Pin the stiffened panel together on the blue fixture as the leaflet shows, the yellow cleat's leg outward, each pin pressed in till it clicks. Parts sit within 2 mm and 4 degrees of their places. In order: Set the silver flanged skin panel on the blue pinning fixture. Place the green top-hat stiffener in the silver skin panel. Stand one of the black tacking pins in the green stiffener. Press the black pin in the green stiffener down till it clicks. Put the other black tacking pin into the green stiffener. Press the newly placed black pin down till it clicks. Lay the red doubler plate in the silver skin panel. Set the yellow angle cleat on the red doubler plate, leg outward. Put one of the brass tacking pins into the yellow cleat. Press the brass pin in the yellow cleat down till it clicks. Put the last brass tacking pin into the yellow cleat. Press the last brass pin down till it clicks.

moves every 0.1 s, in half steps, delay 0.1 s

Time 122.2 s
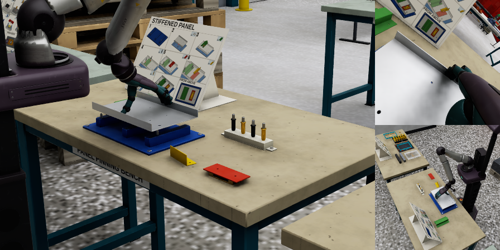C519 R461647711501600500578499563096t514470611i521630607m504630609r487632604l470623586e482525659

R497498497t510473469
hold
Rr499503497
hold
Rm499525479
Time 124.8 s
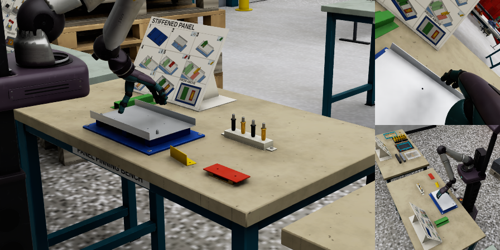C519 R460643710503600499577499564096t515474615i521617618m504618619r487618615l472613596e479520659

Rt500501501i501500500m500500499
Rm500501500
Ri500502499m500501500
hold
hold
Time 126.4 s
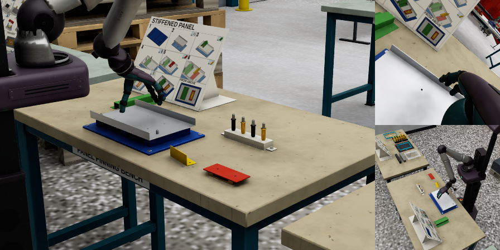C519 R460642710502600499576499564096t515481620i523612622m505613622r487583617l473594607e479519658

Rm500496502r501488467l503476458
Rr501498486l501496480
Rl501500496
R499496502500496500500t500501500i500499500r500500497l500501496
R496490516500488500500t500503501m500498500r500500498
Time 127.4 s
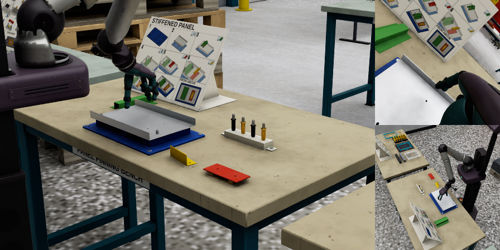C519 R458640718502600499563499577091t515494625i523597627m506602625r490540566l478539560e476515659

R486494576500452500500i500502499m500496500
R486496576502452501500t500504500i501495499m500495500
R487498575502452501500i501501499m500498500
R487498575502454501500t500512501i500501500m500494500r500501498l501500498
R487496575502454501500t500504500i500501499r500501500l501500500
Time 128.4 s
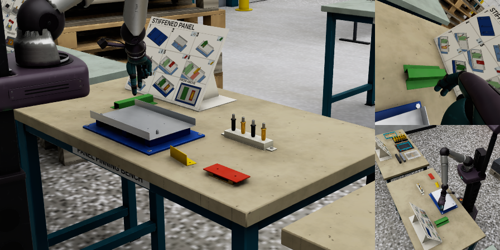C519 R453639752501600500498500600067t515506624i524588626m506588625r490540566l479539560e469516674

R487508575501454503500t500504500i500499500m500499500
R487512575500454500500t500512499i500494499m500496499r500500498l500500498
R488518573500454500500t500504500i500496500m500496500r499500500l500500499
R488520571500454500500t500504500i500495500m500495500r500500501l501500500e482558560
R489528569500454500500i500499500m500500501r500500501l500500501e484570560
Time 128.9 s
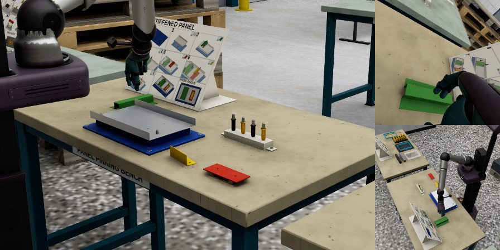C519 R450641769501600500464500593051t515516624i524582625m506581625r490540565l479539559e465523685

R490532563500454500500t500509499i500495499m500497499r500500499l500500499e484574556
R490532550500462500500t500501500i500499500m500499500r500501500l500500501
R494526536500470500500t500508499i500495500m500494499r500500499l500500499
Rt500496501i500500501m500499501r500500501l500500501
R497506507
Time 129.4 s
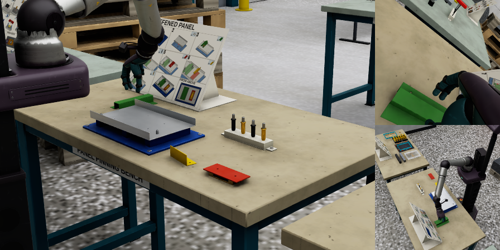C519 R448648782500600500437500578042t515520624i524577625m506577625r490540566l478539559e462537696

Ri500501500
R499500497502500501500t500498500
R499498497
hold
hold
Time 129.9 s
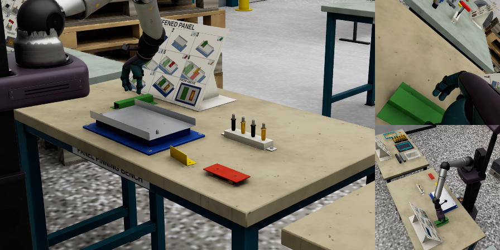C519 R448649783500600500435500576046t515516625i524577625m506577626r490540566l478539560e462539697

R500506496
R500516496
R498532495
R498546495
R498548495
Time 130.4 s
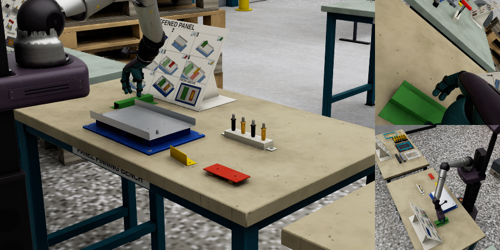C519 R448652783500600500435500576046t515516625i524577625m506577626r490540566l478539560e462541698

R499542493
R498526495
hold
hold
Rt500503500i500498500m500497500
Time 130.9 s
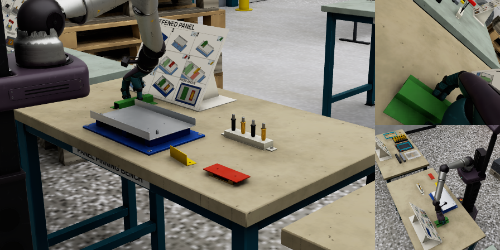C519 R448659782500600500435500576046t515516625i524577625m506577626r490540566l478539560e463547699

Rt500512500i500488500m500487500
Rt500512500
Rt500503500i500499500m500498499
Rt500506498i500500499m500499498r500500498l501500498
Rt501510497i499497499m500496498r500500497
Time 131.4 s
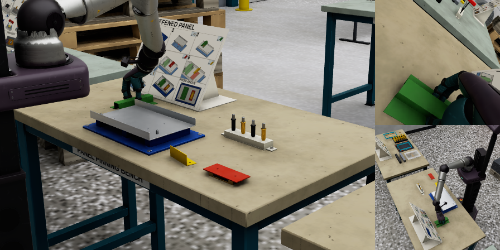C519 R448659782500600500435500576030t515524625i524569625m506568625r490540566l478539560e463547699

Rt501510497r500500497l501500497
R499496497i499495499m500494498r500500497
R500492496t500509498i500495499r500500497l501500497
R502484496r500500497
R501476498r500500497l500500498
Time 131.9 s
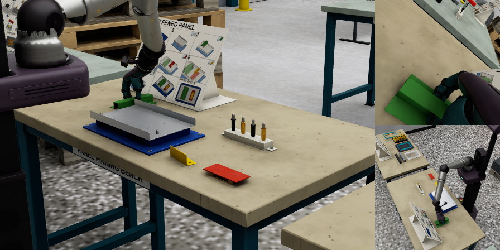C519 R448659782500600500435500576026t515527624i524568625m506568625r490540562l479539556e463547698

R499468497r500501497l500500498
R499462497
R499462497r500501498l500501498
R499466497
R499476497
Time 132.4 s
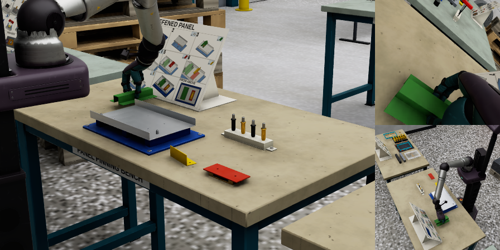C519 R448652782500600501435500576026t515527624i524568625m506568625r490541558l479540552e463542697

Rr500501499l500501499
hold
hold
R500482494r499501499l500501499
R499466487
R501446466
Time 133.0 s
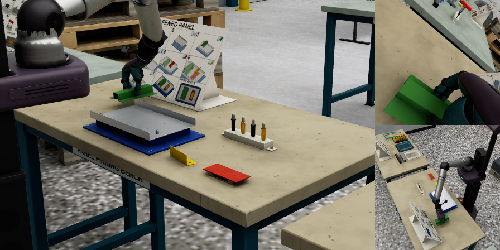C519 R448650782500600500435500576026t515527624i524568625m506568625r490542556l478541551e463540697

R501438438
R503446406
R505460381499498502500
R505478366e539444414
R506488362e541456411
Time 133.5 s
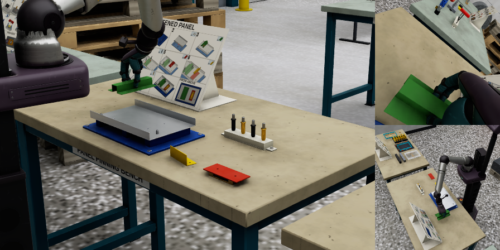C519 R448640768500600501435500576026t515527624i524568625m506568625r490542556l478542551e467527686

R504496361502498501500e540466406
R504500361
R504504361
R506510364499498502500
R503526380
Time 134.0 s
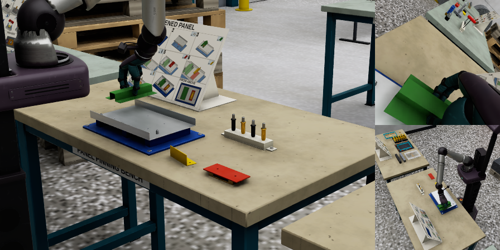C519 R450639739500600502434499575026t515527624i524568625m506568625r490542556l478542551e476519665

R502540404
R500548442
R501544472
R497530490
R499514497
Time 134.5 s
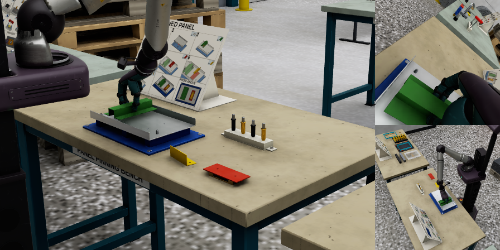C519 R451647721499600501433498575026t515527624i524568625m506568625r490542556l478542551e483524652

hold
hold
Rt502509498r500501500
hold
R499500497
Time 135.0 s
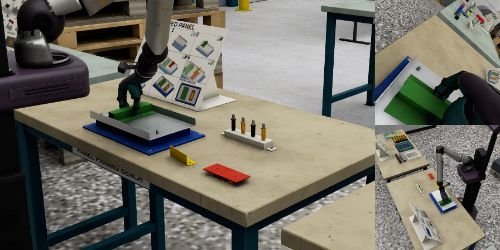C519 R451649721499600501433498575026t516527624i524568625m506567625r490543556l478542551e484526652

R499506497
R499510497
R501508498
R501506498t500505499i500498499m500497499
Rt499500500i500500501m500500501
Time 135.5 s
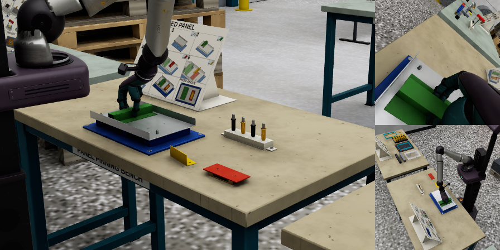C519 R451650721499600501433498575026t516527624i524568625m506567624r490543556l478542551e485527653

Rt500498500i500502500m500502500
Rt500496500i500504500m500504500
Rt500493500i500506499m500507499r500499502l500499501
Rt499492500i500505500m500506500r500500504l501497503
Rt499492501r500499504l500499504
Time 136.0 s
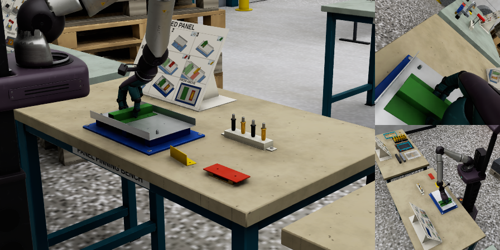C519 R451650721499600501433498575036t516523624i524573625m507573624r490543557l478541551e485527653

R499500497t499493501r500497504l501499503
Rt499494501r500497504l501499505
Rr500499505
Rl500500504
Rr500500502
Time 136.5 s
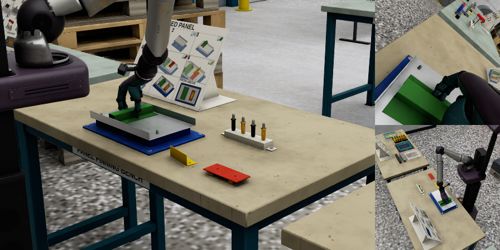C519 R451650721499600501433499575043t515517624i524575625m507575625r490540565l479539558e485527653

Rr500500501
hold
Rt499504500i500495500m500495500
Rt500501500i499500500m500500501
Rt500507499i499498500m500498500r500500499l501500499
Rt501512498i499496499m500497499r500500497l501500497
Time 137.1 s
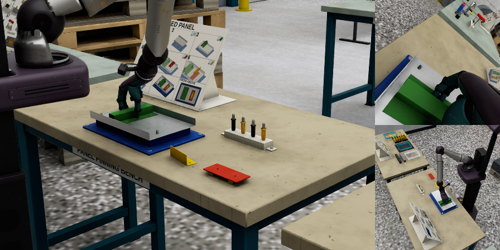C519 R451650721499600501433499575040t515518624i523573625m507574625r490540566l478539560e485527653

Rt501513498i500494499m499495498
Rm500496499r500500497l501500497
Rt500506499i500496500m500496500r500500497
Rt500506499l500500498
Rt500507499i500495500r500500497l500500498
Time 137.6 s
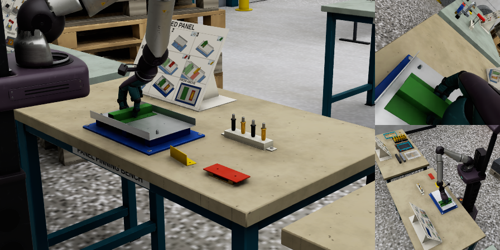C519 R451651721499600501433499575027t516527623i523569625m506569624r490540561l479539556e485527653

R499496497t500508499i500495499m500496499l500500498
R499494497t500509498i500494499r500501497l500501498
Rm500495499l500501498
Rt501510498i499494499r500501498
Rr500501499l500501499
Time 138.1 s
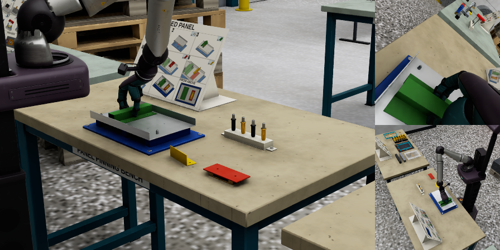C519 R451650721499600501433498575026t515527624i524568625m507568625r490541558l479540552e485527653

hold
hold
R500500500r499501499l500501499
R502502501
R503504499
R501504498t501507498i500496499m500497499r500501500
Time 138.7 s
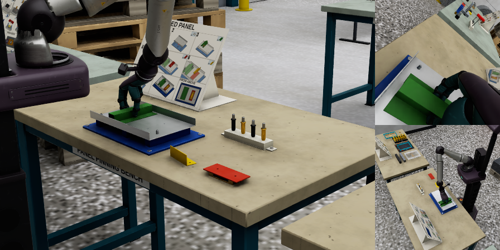C519 R451650721499600501433498575026t515527624i523568625m507568625r490542556l478542551e485527653

Rt500502500i500499500m500499500r501500500
Rt500499500i500501500m500501500r500499500
Rt500496500i500503500m500503500r500499500
Rt500495500i500505500m500505500
Rt500491501i500506500m500506500r500499502l500500503
Rt499490501i500505500m500504500r500499506l501498505
Rt499490501i500504500r500499505l501497506
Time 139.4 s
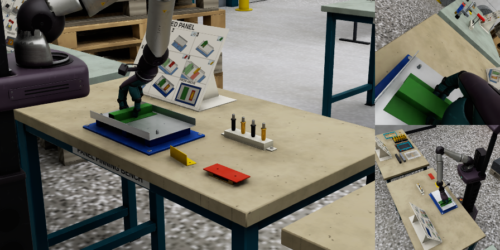C519 R451650721499600501433498575034t516525624i524573626m507574625r490541557l478542551e485527653

Rt499490501i500501500l500499503
Rr500500502l500500502
Rt499493500i500499500r500500502l501499502
Rr500500502l501499503
Rr500500502l500500502
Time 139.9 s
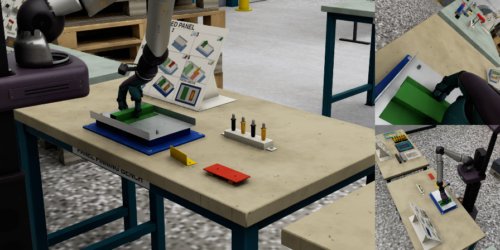C519 R451650721499600501433499575044t515517624i524576626m507575625r490540563l478540558e485527653

Rr500500502l500500501
Rt500497501
Rt500498501r500500501
hold
Rt500499500i500489500m499489500
Rt500504500i500498500m499498500
Rt500508499i499498499m500499499r500501498l500500498
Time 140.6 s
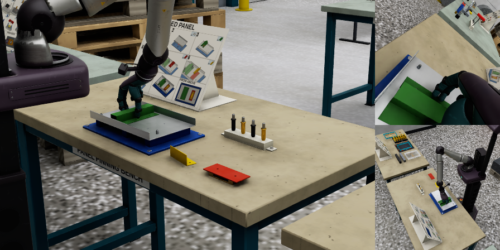C519 R451650721499600501433499575042t515516625i524573626m507573625r490540566l479539560e484527653

Rt501512498i499500499m500501499r500500497l501500497
Rr500500497
Rt501510498i500496499m500495499r500500497l501501497
Rt500507499i500495499r500500497
Rr500500497l500500498
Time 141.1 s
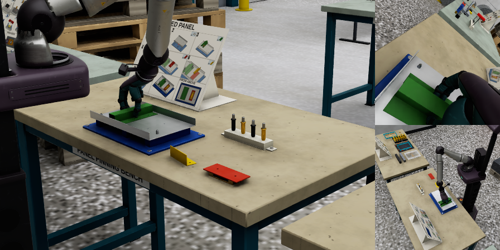C519 R451651721499600501433499575028t516526623i523569625m506570624r490540562l479539556e485527653

Rt500507499m500497500r500500497l500500498
R498496499i500496500m500496500l500500498
Rt500508499r500501497l500501498
Ri500495500m500496499l500501498
R499496497t500509498m500495498
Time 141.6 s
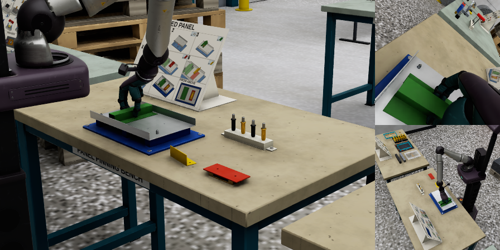C519 R451650721499600501433499575026t516527623i523568625m506568625r490540558l479540553e485527653

Rt501510498i499494499r499501499l500501499
Rm500494499
hold
Rr500502499
R499500497501502498500
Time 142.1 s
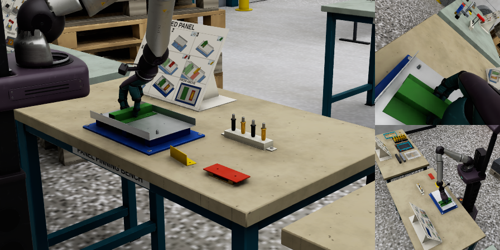C519 R451650721499600501433498575026t516527624i523567625m507568625r490542556l478541551e485527653

hold
R499502497500504500500
R499502497t501508498i500496499m499496498
Rt500503500i500499500m500499500
R499502497t500499500i500501500m500501500
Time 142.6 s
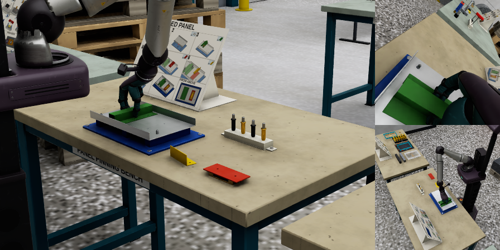C519 R451650721499600501435499576026t516526624i523567625m507567625r490543556l478541551e485527652

Rt500497500i500503500m500503500
Rt500495500i500505500m500505500
Rt500492500i500507500m500507500r500498504l500500503
R499502497t500491501m500505500l500499503
Rt500491501r500498507l501498506
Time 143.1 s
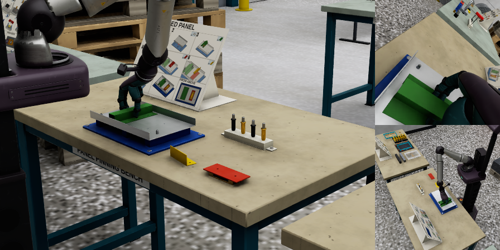C519 R451650721499600501435499576037t515522624i523574626m507574625r490542558l478541553e485527653

Rt500492501r500500504l500499503
Rr500500504l500500503
Rt499494500l500500502
Rr500500502
hold
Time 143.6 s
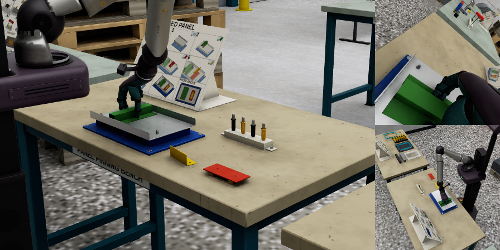C519 R451650721499600501435499576044t515516624i523576626m507576625r490541564l478540558e485527653

Rr500499501l501500501
Rt500500501r500499501l501499501
R499494497t500504500i500498500m500498500
R499476497t500509499i500495499m500495499r500500498l500500498
R507458494502506501500t500502500i501500500m499500500r500500501l500500501
R522442489502518501500i500502500m500502500r500500501l500500501
R541446484500530500500
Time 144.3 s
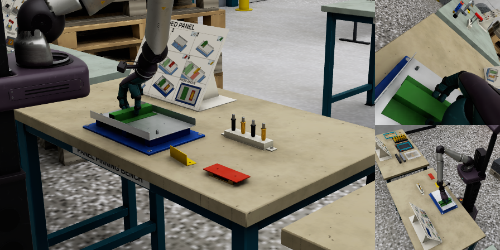C519 R451647721499600501435499576037t515521624i524572625m506573625r490540565l479539558e484524651

R560458479500540500500
R573474474500544500500t500501500i500499500m500499500
R580486472500546500500i500499500m500499500
R581492470500546500500t500504500i500499500m500499500
R581496470500546500500t500501500i500499500m500499500
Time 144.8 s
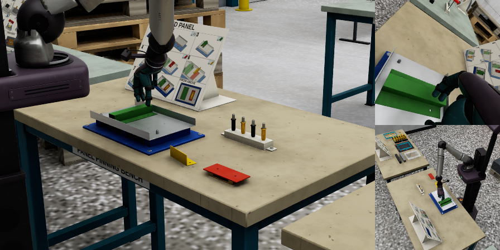C519 R464639717499600501459498591040t515519625i524574625m506575625r490540566l479539560e482518640

R581498470500546500500t500503500i500498500m500498500
R582500473500546500500t500499500
R582500473498546499500t500503500
R583500471498546499500t499500500i500499500m500499500
R583498471498546499500t500503500i500499500m500499500
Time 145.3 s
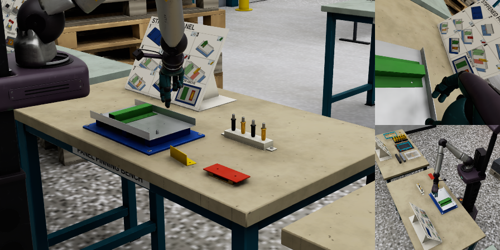C519 R482639711499600501492499600036t515522625i523572625m506573625r490540566l479539560e482518630

R583500471501546498500t500507498i500496499m500496499r500500498l500500498
R582500473501546498500t500503500i500499500m500499500r500500499l501500500
R580500472500546500500t500506499i500497500m500497500r500500499l500500499
R580498472500546500500t500499500i500501500m500500501r500500501l500500501
R583498471498546499500t501505499i500497499m500497499r500500499l500500499
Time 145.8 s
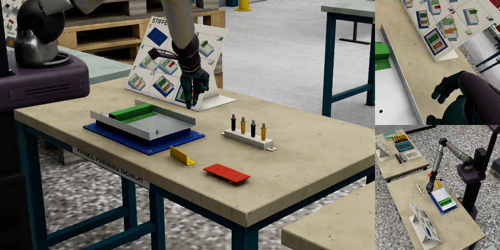C519 R500639706500600501526499597028t515527624i523570625m506570625r490540565l479539559e482518625

R583500471498546499500t500499500i500499500m500499500r500500501l500500501
R582500473498546499500t500504499i500498500m500498499r500500499l500500499e502502505
R582500473500546500500t500498501i500502501m500500501r500500501l500500501e503504508
R580500472500546500500t500504500i500499500m500498500r500500499l501500499
R573498476501542498500t500498501i500500501m500500501r500500501l501500501
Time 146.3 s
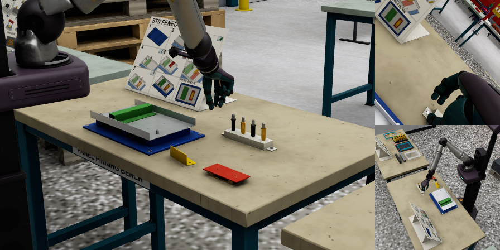C519 R518639700499600500557500582023t515530623i523568625m506568625r490540565l478539559e482518625

R558498480499534497500t500497501i500499500
R538498487500522500500l500500501
Rt500497500i500499500
R505498498500504500500
hold
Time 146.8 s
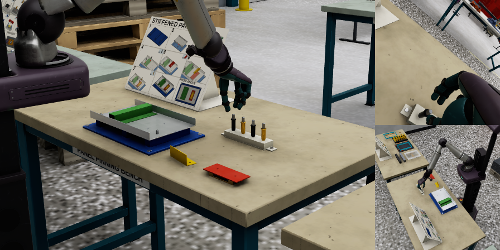C519 R529639696499600501574500567026t515527625i523568625m506567626r490540566l479539560e482518629

hold
hold
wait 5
R498510499
R498522499
R496540498
